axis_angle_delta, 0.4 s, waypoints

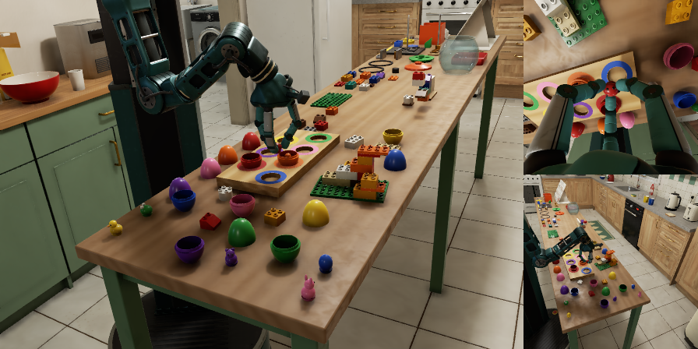R 245 324 107, 1 1 -100, 19 -98 0, 20, tips 0 -18 153, 16 9 153, -16 9 153. Base. Camera 1240 278 487, -91 1 -41, 4 100 -8

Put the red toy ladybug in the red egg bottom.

position: -6.6 -5.1 -0.1; rotation: -0.67 0.73 0.10 0.4; gripper: 0.5; thumb: 0.0 0.2 -0.1; index: -0.5 -0.3 -0.2; middle: 0.5 -0.3 -0.2
base: 0.0 0.0 0.0
